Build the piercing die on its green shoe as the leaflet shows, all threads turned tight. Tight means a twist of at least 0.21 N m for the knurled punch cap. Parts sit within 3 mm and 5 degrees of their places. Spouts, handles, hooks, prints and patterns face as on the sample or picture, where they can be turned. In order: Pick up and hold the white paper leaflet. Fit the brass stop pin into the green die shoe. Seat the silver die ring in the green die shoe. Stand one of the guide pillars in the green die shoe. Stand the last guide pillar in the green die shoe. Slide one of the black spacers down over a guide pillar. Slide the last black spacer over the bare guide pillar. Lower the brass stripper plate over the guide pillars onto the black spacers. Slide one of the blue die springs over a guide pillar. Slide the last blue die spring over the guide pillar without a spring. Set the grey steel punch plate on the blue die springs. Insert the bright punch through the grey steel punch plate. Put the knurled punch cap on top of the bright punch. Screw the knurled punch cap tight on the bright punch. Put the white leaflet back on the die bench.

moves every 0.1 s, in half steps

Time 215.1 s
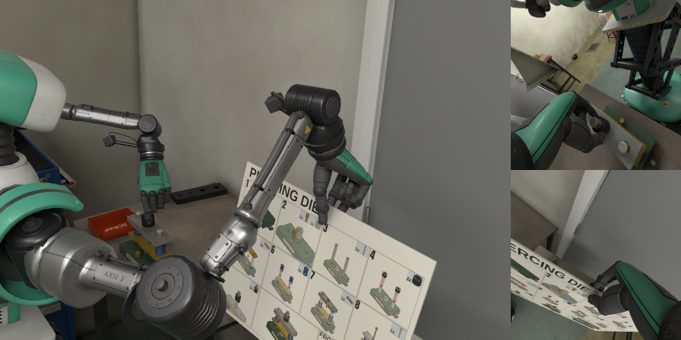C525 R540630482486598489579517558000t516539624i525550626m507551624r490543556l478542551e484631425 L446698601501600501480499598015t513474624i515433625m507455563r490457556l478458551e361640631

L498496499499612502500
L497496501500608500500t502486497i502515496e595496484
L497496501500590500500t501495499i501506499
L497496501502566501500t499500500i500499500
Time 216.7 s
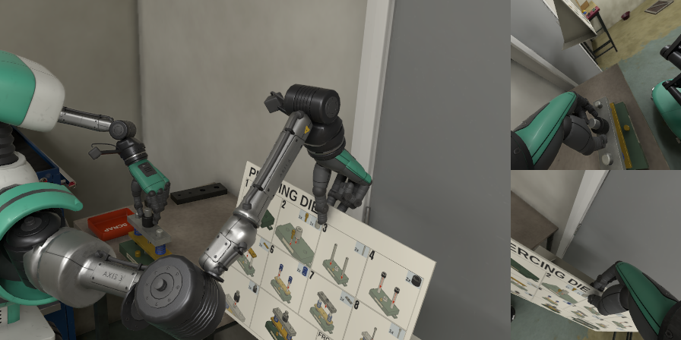C525 R539630482486598490579517558000t516539624i525550626m507551624r490543556l478542551e484631425 L445698601499600501418499558024t515480624i515426626m507457573r490459564l479460557e346639629

L501498498501410498500m500500501r500500502l500500502
L501500498501412498500
L500500500501414498500r500501501
L497500501501410498500l501501501e513510501
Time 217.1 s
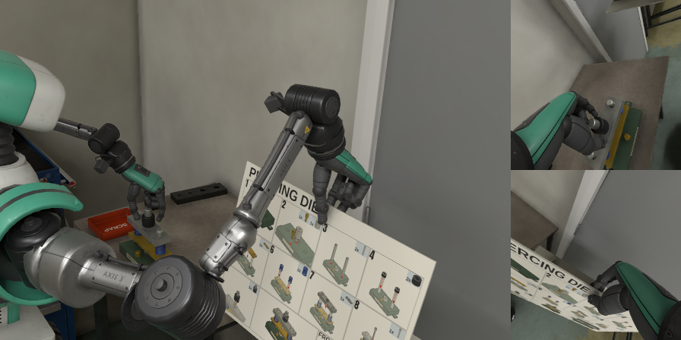C525 R539630482486598490579517558000t516539624i525550626m507551624r490543556l478542551e484631425 L445698601500600501400500497024t515480624i515426626m507457574r490460566l478460559e340639628

L499498502501404498500
L501498503501398498500
L501498503501392498500t500499500i500503500
L501498503502390501500t500495500i500507500
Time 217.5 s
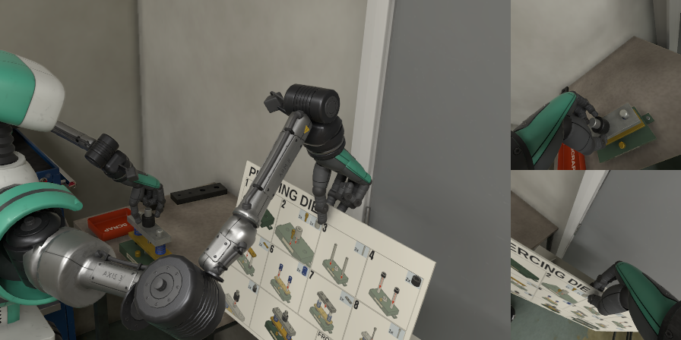C525 R539630482486598490579517558000t516539624i525550626m507551624r490543556l478542551e484631425 L445698601501600500430501429023t515480624i515428626m507457574r490460566l479461560e352640630

L499498502502392501500
L498500499502406501500t500495500i500507500
L498500499502428501500t501500500i500503499e582506489
L498500499501456503500t501494499i501509498m500499499r500500499l500499499
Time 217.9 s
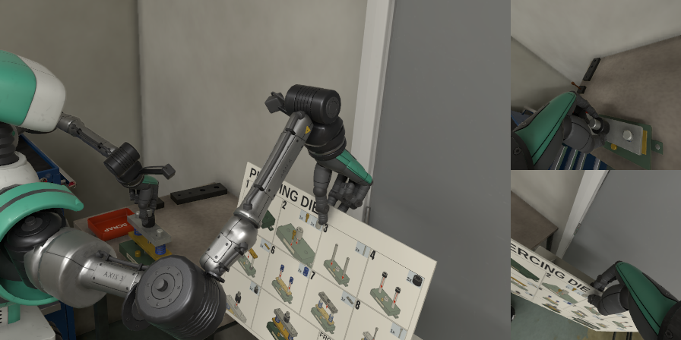C525 R540630482486598489579517558000t516539624i525550626m507551624r490543556l478542551e484631425 L446698601502600501484501401017t514477625i515433626m507457574r490460566l479461560e373642630

L498500499501482503500t502487497i502515496m500500497r500500497l500500497
Lt503482495i503518494l501500497
Lm500500497r500500497l501500497
Li503518494m500500497r500500497l501499497
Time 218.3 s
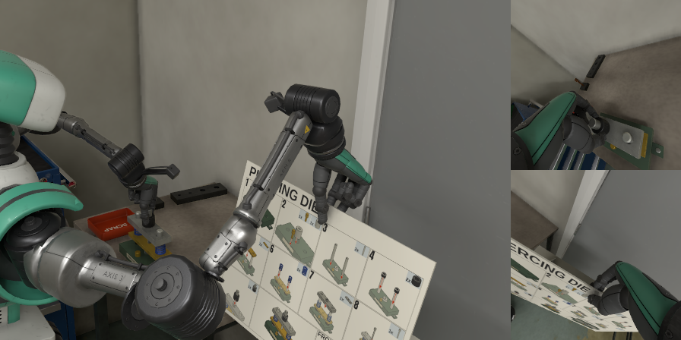C525 R539630482486598490579517558000t516539624i525550626m507551624r490543556l478542551e484631425 L446698601501600501487501401015t515475624i516434625m507457571r490460563l479461556e376642629

L498498499499518502500t502483496m500500497
L498498499499546502500m500500497r500500497l500500498e454486510
L497500501500574500500m500500497r500499497l500500498
L498500499500596500500
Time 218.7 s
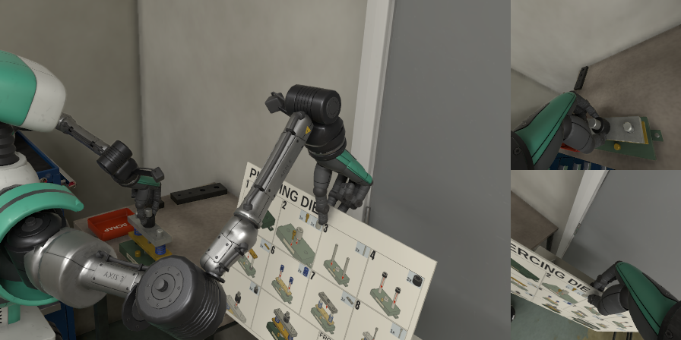C525 R540630482486598490579517559000t516539624i525550626m507551624r490543556l478542551e484631426 L446698601500600501458501409015t516475624i516434625m507457567r490460559l479460554e367640630

L498500499498608499500i502518495m500500497r500499498l500499498
L496500498497612501500e384498489
L496500498500608500500
L496500498498600499500m500499498r500499499l500499499
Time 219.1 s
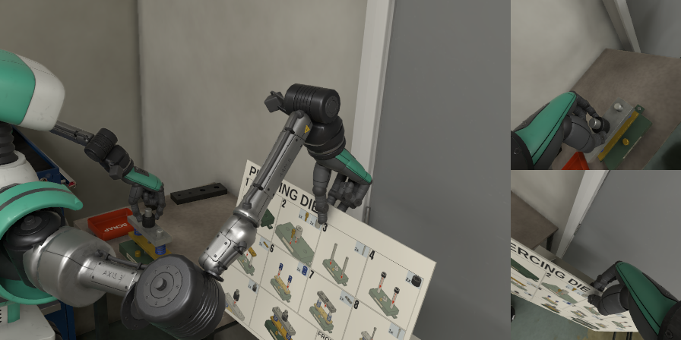C525 R539630482486598490579517558000t516539624i525550626m507551624r490543556l478542551e484631425 L445698601499600502403500476014t516474624i515433626m507456564r490459558l479459552e345640629

L496500498497594501500
L498500499497588501500
L498498499496586498500i503520494r499499499
L498498499496588498500
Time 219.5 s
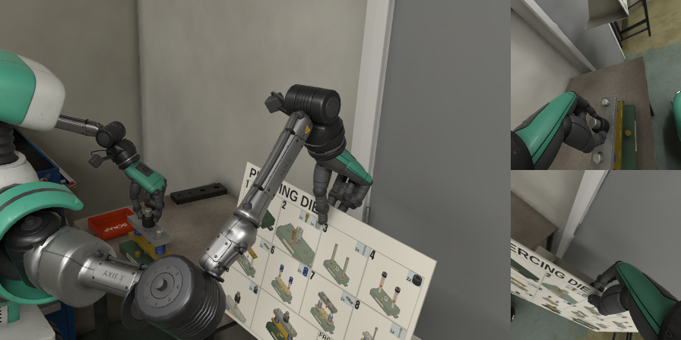C525 R540630482486598490579517558000t516539624i525550626m507551624r490543556l478542551e484631425 L445698601500600501408499540015t516474624i515433626m507456563r490458556l478459551e341641628

L498498499498592499500e542496510
L498498499500596500500
L498496499500604500500
L498496499497610501500
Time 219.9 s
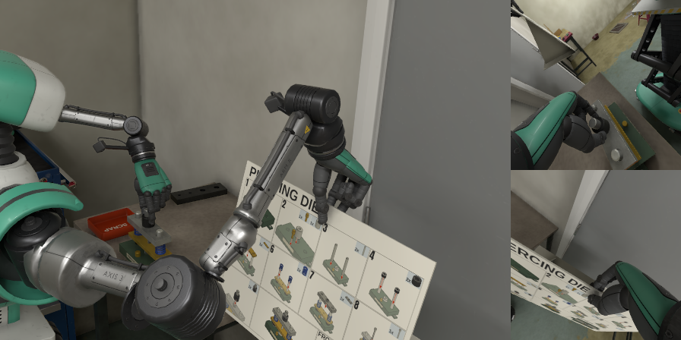C525 R539630482486598490579517558000t516539624i525550626m507551624r490543556l478542551e484631425 L445698601500600501458499591015t516474624i515433626m507456563r490458556l478458551e353641630

L498496499497612501500e600504502
L498496499500610500500
L497496501500610500500e595496489
L497496501500602500500t500490498i502512497
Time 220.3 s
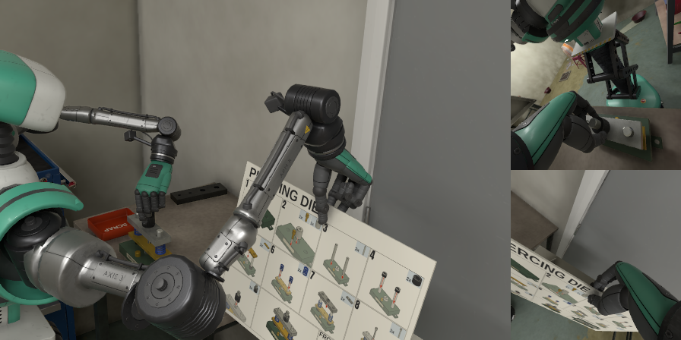C525 R540630482486598489579517558000t516539624i525550626m507551624r490543556l478542551e484631425 L445698601501600500538500593015t516474624i515433626m507456563r490458556l478458551e373642629

L500496500502582501500t500498500i501502500
L500496500502554501500t500501500i500499500
L497498501500518500500t500501500i500499500
L497500501500484500500t499502500i500498500e492494503
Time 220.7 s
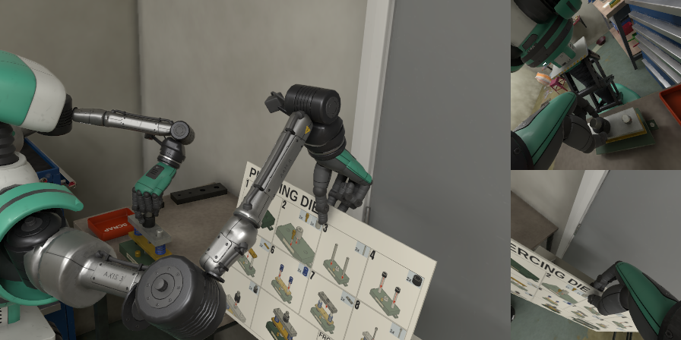C525 R540630482486598490579517559000t516539624i525550626m507551624r490543556l478542551e484631425 L446698601501600500563499578019t516477625i515431626m507456563r490458556l478458551e383642627

L498500499502456501500t499502500i500498500
L497500501502434501500t499506499i500494499m500501503r500501502l500501501
L498500499501412498500t499504499i500495499m500501506r500501504l501503503
L498500499501398498500t499501500i500497500l501502505e408498513
